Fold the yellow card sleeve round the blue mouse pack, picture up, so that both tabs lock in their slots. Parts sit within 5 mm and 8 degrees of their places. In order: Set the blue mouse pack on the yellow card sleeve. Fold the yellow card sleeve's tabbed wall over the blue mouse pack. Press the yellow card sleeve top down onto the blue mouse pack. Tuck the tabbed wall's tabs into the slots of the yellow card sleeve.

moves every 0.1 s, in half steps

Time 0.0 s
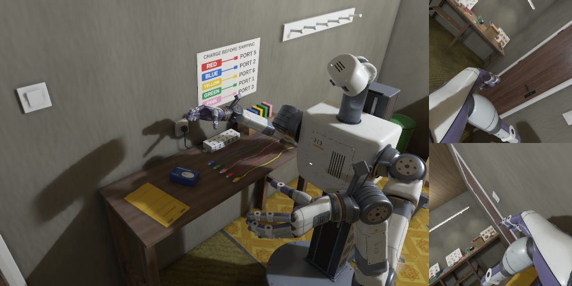C532 R489658543474503403412458522096t515488623i521606624m504606625r487607622l472604602e595705588 L529619381416508553553492585096t515512623i521394624m504394625r487393622l472396602e609693382

hold
R500496500 L500496500
R500488500e500488500 L500488500e500488500
R500476500e500476500 L500476500e500476500
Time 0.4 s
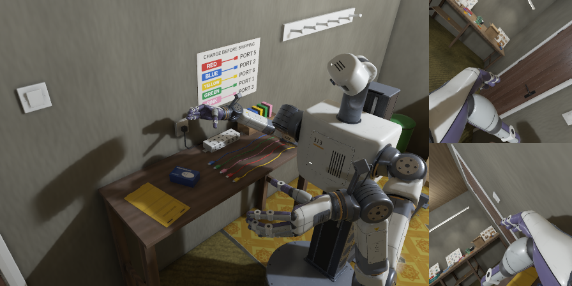C532 R488657543474503403412458522096t515488623i521606624m504606625r487607622l472604602e595704589 L529618381416508553553492585096t515512623i521394624m504394625r487393622l472396602e609692382

R500466500e501464497 L500466500e501464502
R500456500e500456500 L500456500e500456500
R500444500e498448505 L500444500e497446497
R500444500e498450505 L500444500e497446497
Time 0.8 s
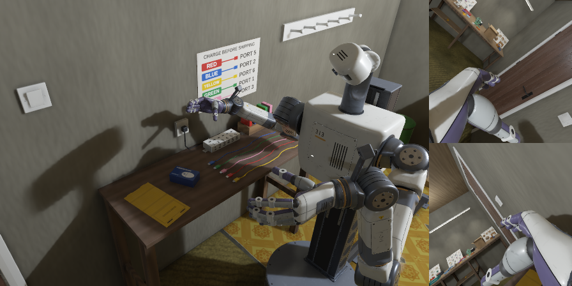C532 R488648543474503403412458522096t515488623i521606624m504606625r487607622l472604602e595696589 L529610381416508553553492585096t515512623i521394624m504394625r487393622l472396602e609684382

R500448500e500450504 L500448500e497448497
R500456500e500456500 L500456500e500456500
R500458500e500456500 L500458500e500458500
R500458500e501458497 L500458500e501458502
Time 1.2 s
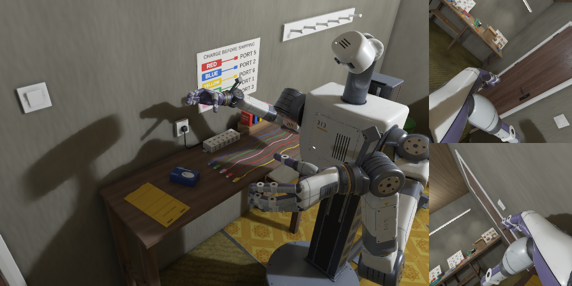C532 R489638543474503403412458522096t515488623i521606624m504606625r487607622l472604602e594687590 L529599381416508553553492585096t515512623i521394624m504394625r487393622l472396602e608674381

R500452500e500454500 L500452500e500452500
R500456500e499456498 L500454500e500454500
R500456500e500456500 L500456500e500456500
R500456500e500456500 L500458500e500458500
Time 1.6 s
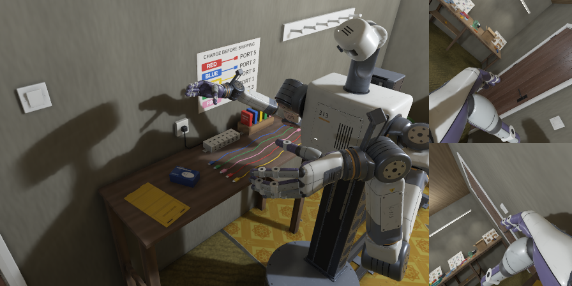C532 R489629543474503403412459522096t515488623i521606624m504606625r487607622l472604602e594678589 L529590381416508553553492585096t515512623i521394624m504394625r487393622l472396602e608665381

R500454500e500456500 L500456500e500456500
R500458500e501456497 L500456500e500456500
R500456500e500454500 L500454500e500454500
R500456500e500456500 L500456500e500456500
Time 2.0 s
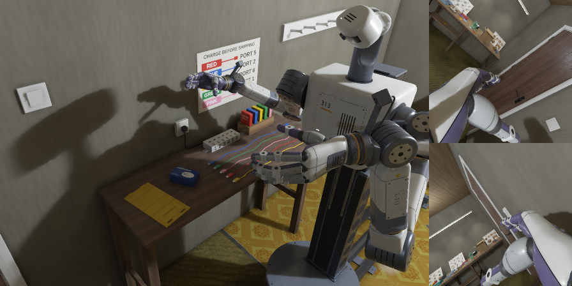C532 R489621543474503403412458522096t515488623i521606624m504606625r487607622l472604602e595669589 L529582381416508553553492585096t515512623i521394624m504394625r487393622l472396602e608656381

R500458500e500458500 L500458500e500458500
R500460500e501460497 L500460500e501460502
R500464500e502460495 L500464500e503464503
R500474500e503470492 L500474500e506472504
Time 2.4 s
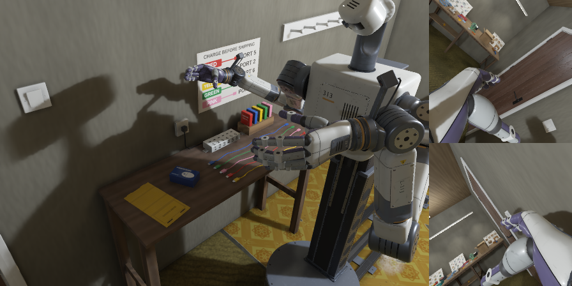C532 R489612543474503403412458522096t515488623i521606624m504606625r487607622l472604602e595660589 L529573381416508553553492585096t515512623i521394624m504394625r487393622l472396602e609648382

hold
R500496500 L500498500
hold
hold
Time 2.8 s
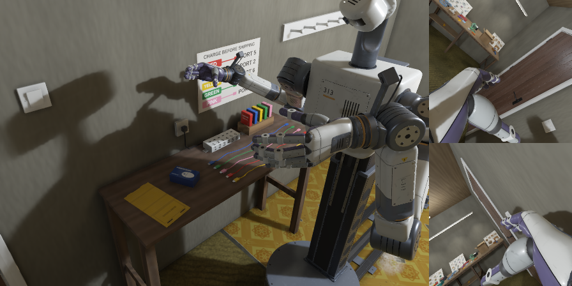C532 R488611543474503403412458522096t515488623i521606624m504606625r487607622l472604602e595658588 L529573381416508553553492585096t515512623i521394624m504394625r487393622l472396602e609647382

hold
hold
Lt511493502i500495498m500498500
R500500500 Lt543468499i502485493m500490498r500495498l499499499
Lt559437483i504470481m500476494r498486495l496494496
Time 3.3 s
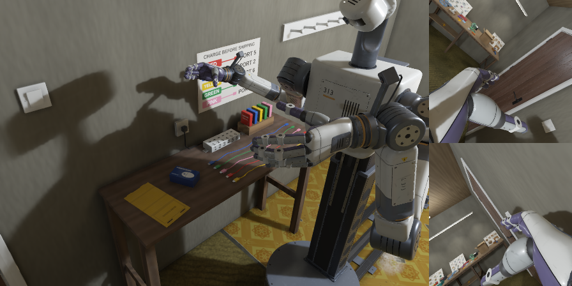C532 R489611543474503403412458522096t515488623i521606624m504606625r487607622l472604602e595658589 L529573381416508553553492585093t546493625i522384620m504387624r487390620l472396602e609647382

Lt543416463i505472479m500462483r496473485l492487490
Lt498416454i504478479m500467480r496471481l491485487
Lt482447469i502490489m501484488l493488488
Lt484478487i501496495m501493493r499491492l496493492
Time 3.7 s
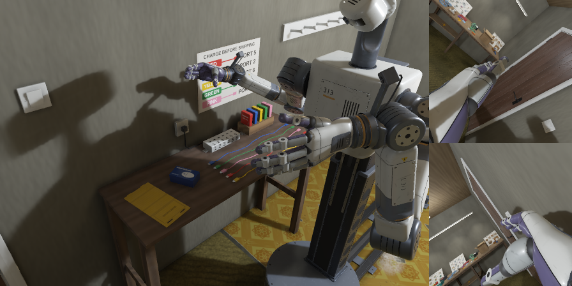C532 R489611543474503403412458522096t515488623i521606624m504606625r487607622l472604602e595658588 L529573381416508553553492585031t564401577i526360601m504350606r483359601l463382591e609646382

Lt491494498i500501501m500499499
Lt498499500i498523512m500514509r500505504l499500499
Lt502502502i497545510m500541516r502528514l501511506
Lt503504503i497549500m500553506r503549511l504531508
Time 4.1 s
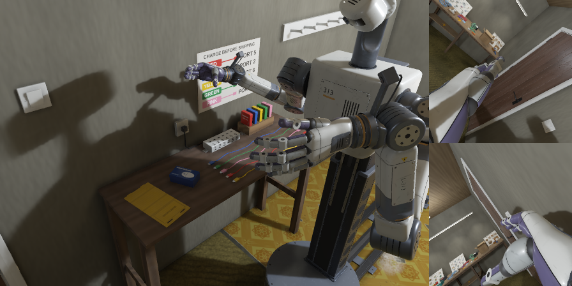C532 R489611543474503403412458522096t515488623i521606624m504606625r487607622l472604602e595658588 L529573381416508553553492585000t562400577i524397614m505380619r484377612l463389596e609646382

Lt503503502i499533491m500546496r503550499l506542501
Lt502502502i500514493m500525493r502532494l504533495
Li500505497m500510496
Lt501502501r500506497l501505498
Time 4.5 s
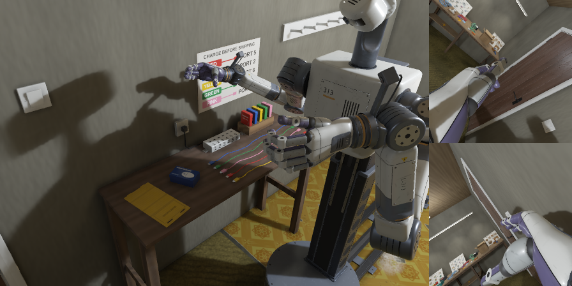C532 R489611543474503403412458522096t515488623i521606624m504606625r487607622l472604602e595658588 L529573381416508553553492585000t564403580i523419606m505415612r487419608l468429594e609646382

Lt502502500m500501499r500503498l501503497
Lt501501500 B502500497
B507500489
B513500480
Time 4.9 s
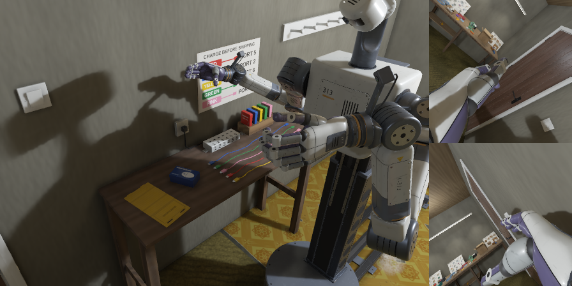C532 R489611545472503404412458524096t515488623i521606624m504606625r487607622l472604602e595658588 L526572383417508555554492584000t565404580i523420605m505416611r487422606l469432591e607646381

B518500471
B524501462
B530502453
B535503446
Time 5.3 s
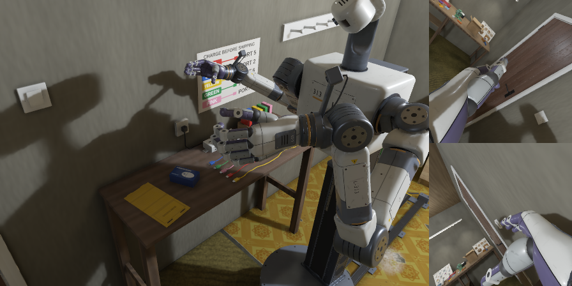C532 R487611553461503408416458535096t515488623i521606624m504606625r487607622l472604602e598658584 L504572388424508565564492576000t565404580i523420605m505416611r487422606l469432591e586646377

B539505440
B544507434
B547510429
B550514425
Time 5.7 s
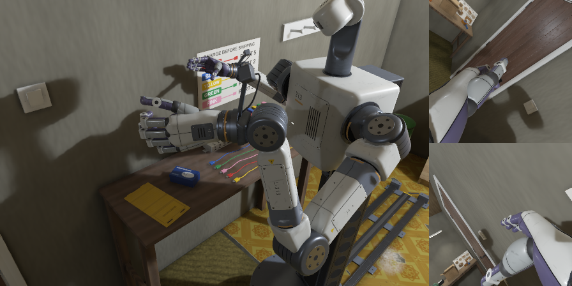C532 R488611565443503418425459551096t515488623i521606624m504606625r487607622l472604602e603658573 L470573399439508579579492561000t565404580i523420605m505416611r487422606l469432591e551646372

B552518422
B553521419
B552524419
B551528418
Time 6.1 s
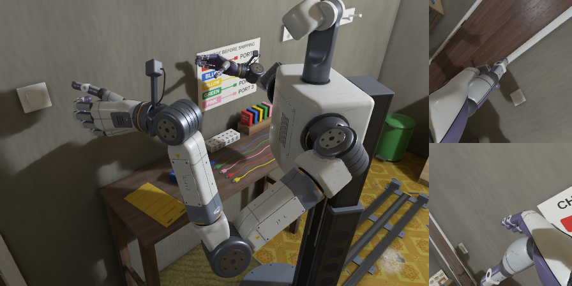C532 R494611572425503434439459568096t515488623i521606624m504606625r487607622l472604602e607658553 L436573416460508591591492540000t565404580i523420605m505416611r487422606l469432591e508646371

B548530420
B544532421
B539533425
B536533429
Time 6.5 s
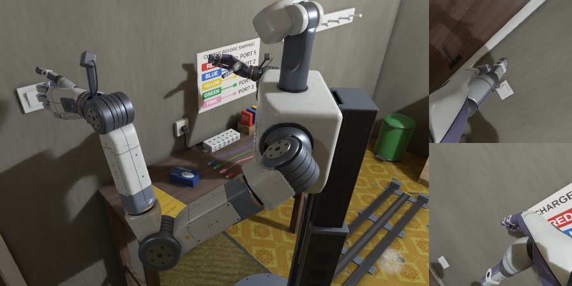C532 R505611573411503454457458580096t515488623i521606624m504606625r487607622l472604602e610658529 L413573435483508598598492518000t565404580i523420605m505416611r487422606l469432591e471646375

B531532434
B525530441
B521527448
B517523455
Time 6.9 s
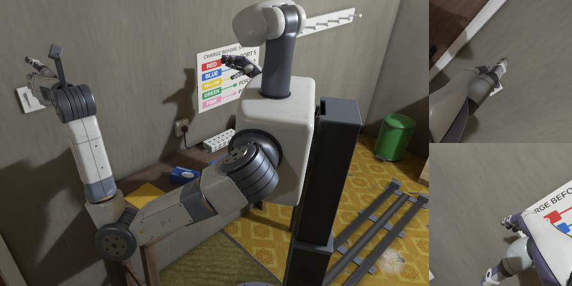C532 R515611571405503468470458586096t515488623i521606624m504606625r487607622l472604602e612658507 L402573448498508600600492502000t565404580i523420605m505416611r487422606l469432591e447646382

L503498501 B513519463
B509515471
B506511480
B503505490
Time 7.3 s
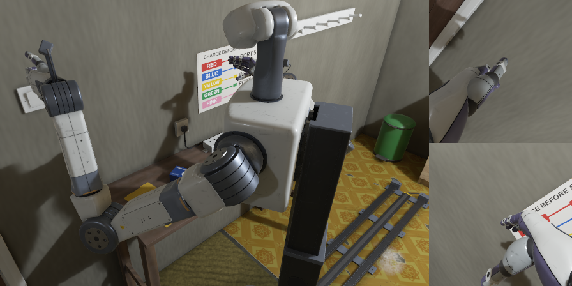C532 R522611568403503477478458588096t515488623i521606624m504606625r487607622l472604602e612658496 L398573457508508599599492493000t565404580i523420605m505416611r487422606l469432591e436646386

hold
hold
hold
hold
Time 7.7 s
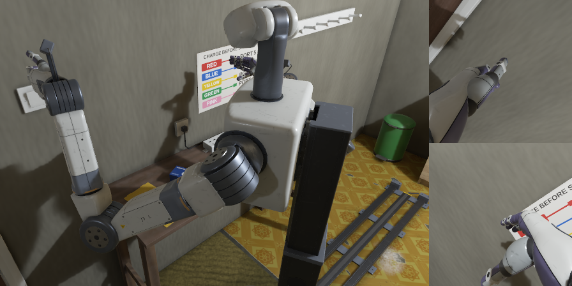C532 R522611568403503477478459588096t515488623i521606624m504606625r487607622l472604602e612658496 L398572457508508599599492493000t565404580i523420605m505416611r487422606l469432591e436646386

hold
R499494498497496503500 L499504503500502500500
R499488498494492511500e480520510 L499510509499504503500
R499476496486486520500e457542516 L496520519495506504500
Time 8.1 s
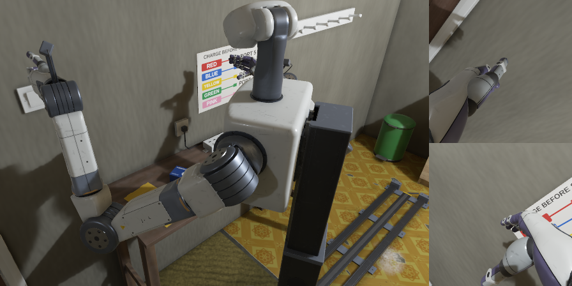C532 R522609568404497474477460589096t515488623i521606624m504606625r487607622l472604602e611660496 L398574458509509599599493491000t565404580i523420605m505416611r487422606l469432591e436647387

R496464495479478529500e436556524 L494530524493510505500
R497456493474470533500e424558531 L492542531492514507500
R498452490471464537500e433546532 L493554537491518510500
R504454488471460537500e454530531 L492564541490518512500
